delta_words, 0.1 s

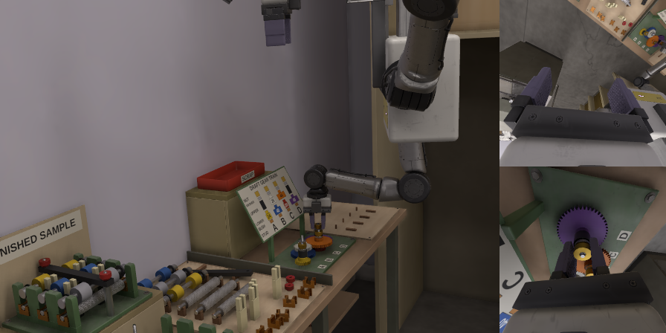R 193 682 1898, 0 100 0, 98 0 -19, 25. L 59 26 1224, 0 100 0, 17 0 98, 94. Base. Camera 756, -2 23 97, 100 7 0

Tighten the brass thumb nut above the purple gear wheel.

R up 1 away 1 tipaway 0 open 11 L right 0 B500500500
